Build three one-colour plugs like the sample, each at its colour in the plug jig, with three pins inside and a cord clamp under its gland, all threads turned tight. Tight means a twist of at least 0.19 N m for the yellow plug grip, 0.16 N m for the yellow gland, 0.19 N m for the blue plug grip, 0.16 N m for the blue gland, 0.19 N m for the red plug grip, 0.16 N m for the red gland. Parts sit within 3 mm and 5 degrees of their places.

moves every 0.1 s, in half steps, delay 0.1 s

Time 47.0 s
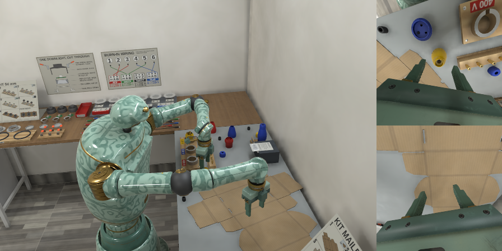C530 R554740481499600500581501558066e484682463 L508741564499600501541500591065e501687635

L500526500
L502552498
L500562500
L500556500
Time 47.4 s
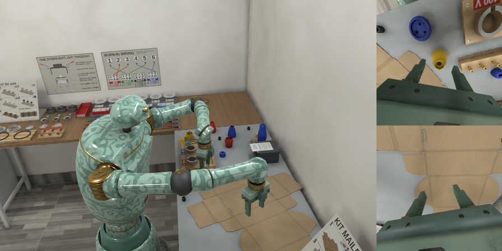C530 R554740481499600500581501558066e484682463 L508746563499600500541500591065e501690635

L498554500500500498500
L498552500
L498540500
L498526500
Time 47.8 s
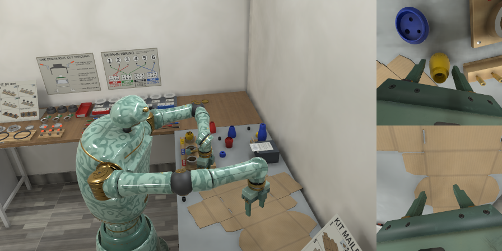C530 R554740481499600500581500558066e484682463 L509758564500600500541500591065e501698635

L498512500
hold
hold
hold
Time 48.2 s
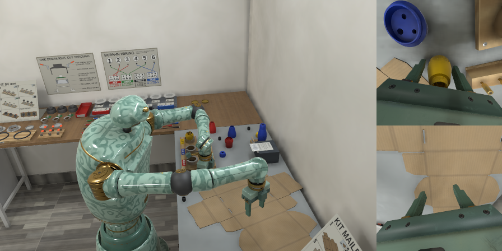C530 R554740481499600500581501558066e484682463 L508762564500600500541500591065e501700635

L500498500500500500460
L500498500500500500460
L500498500500500500460
L498498500500500500490
L498482502500498500490
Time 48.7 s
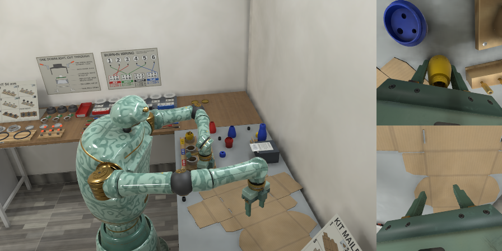C530 R554740481499600500581501558066e484682463 L509762564500600500541500591050e501700635

L497454509500494500490
L492436529500482500500
L485438561500462500500
L481452588500448500500
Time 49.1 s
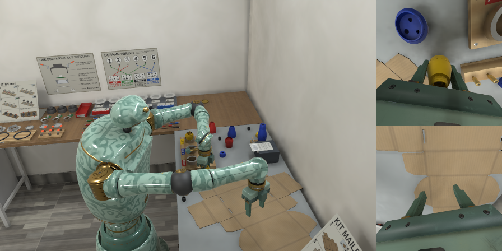C530 R555741481499600500581501558066e484682463 L508754566500600500535500594050e500695638

L477468603502440502500
L476478607502438502500
L476480609502436502500
L476482609502436502500
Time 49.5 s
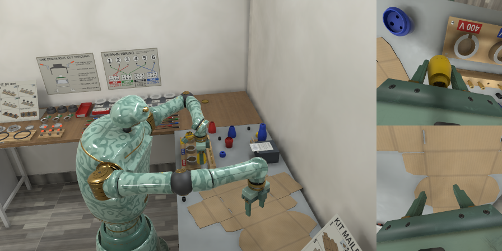C530 R554741481499600500581501558066e484682463 L504746586500600500495500600050e485689656

L474482609502436500500
L474482609502436500500
L476480609500436500500
L476480609500436502500
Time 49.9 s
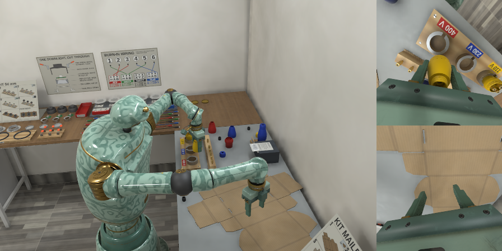C530 R554740481499600500581501558066e484682463 L499743608500600500452501588050e461691670

L477482611502436502500
L477482611502436502500
L477482611502436502500
L476482609502436502500
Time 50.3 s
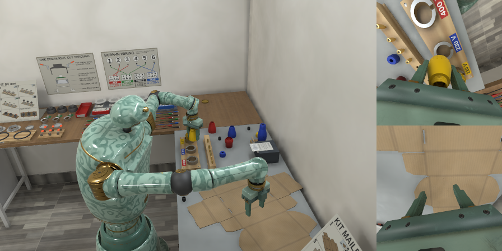C530 R554740481499600500581501558066e484682463 L494739631500600499418501557050e438694676

L476486607502440500500e426506495
L479500588502454500500e443510495
L485522561502472500500e465514493
L493528533
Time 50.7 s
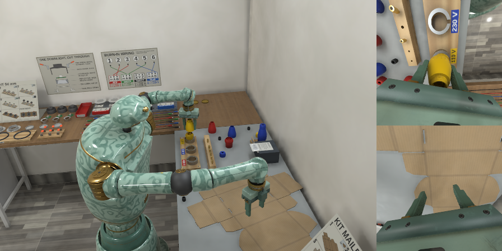C530 R554740481499600500581501558066e484682464 L489737652500600499402501520050e422696675

L496518515502496500500
L499502504
hold
hold
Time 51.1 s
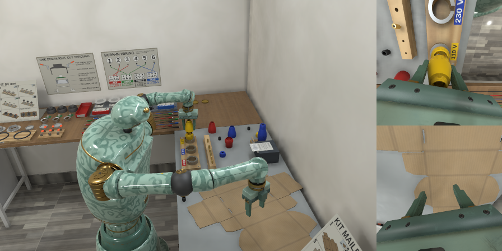C530 R555740481500600500581500558066e484682463 L488741656500600500401500514050e419697674

L499502492
L496504484
L496506484
L497506490
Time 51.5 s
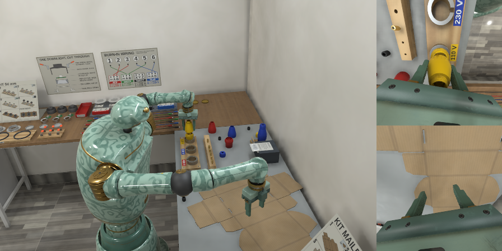C530 R554740481499600500581501558066e484682463 L488741655500600500401500514050e419697674

L497508496
L498512498
L498514500
L500512500500508500500
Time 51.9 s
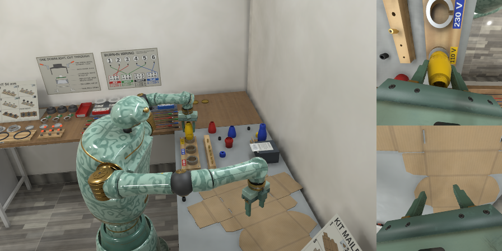C530 R554740481499600500581501558066e484682463 L487743653500600500401500514050e419697674

L500508500500548500500e504518499
L498504500500592500500e504530497
L498504502498614500500
Re499502496 L498504502500620502500e506530497
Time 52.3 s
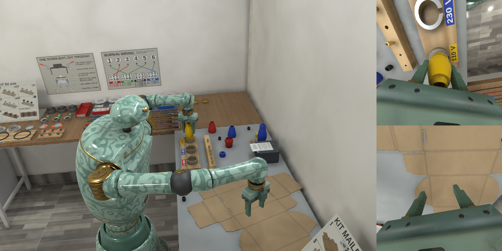C530 R554740481500600500581500558066e484682463 L488745653501600500411501545050e419700674

L498504502500620502500e507534495
L498504502500622500500
L498504502500622502500e509532495
L498504502502620502500
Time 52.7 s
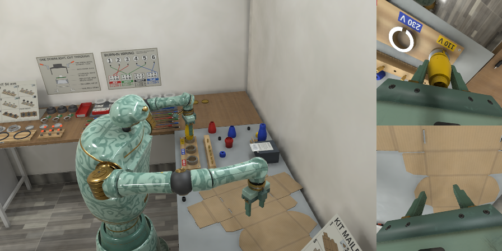C530 R554740481500600500581500558066e484682464 L488745653501600499478501598050e420706673

L498504502502622502500
L496504503500620500500e496500501
L496504503500620500500
L496504503502620502500e500500500
